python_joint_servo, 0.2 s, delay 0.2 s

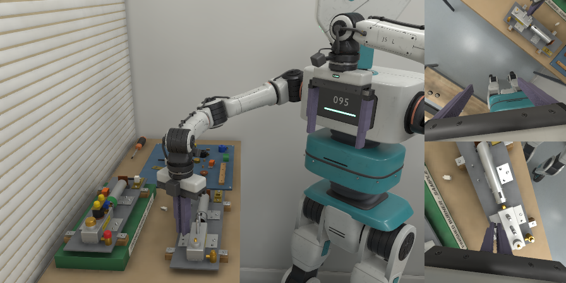R joints 77 21 -72 62 73 -95 -159, 588 -168 54, 0 0 -100, -28 96 0, 8. L joints 127 29 -83 113 130 -98 89, 291 78 324, 0 0 -100, 0 -100 0, 128. Torso joints 397. Base. Camera 1098 562 664, -60 -71 -37, -76 65 0
right.servo_j([1.339, 0.369, -1.261, 1.075, 1.273, -1.661, -2.772])
right.gripper.move(0.008)
left.servo_j([2.219, 0.501, -1.449, 1.972, 2.272, -1.718, 1.562])
left.gripper.move(0.128)
torso.move(0.397)
base.move(0.000, 0.000, 0.000)

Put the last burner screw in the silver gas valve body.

right.servo_j([1.330, 0.364, -1.264, 1.058, 1.266, -1.647, -2.781])
right.gripper.move(0.000)
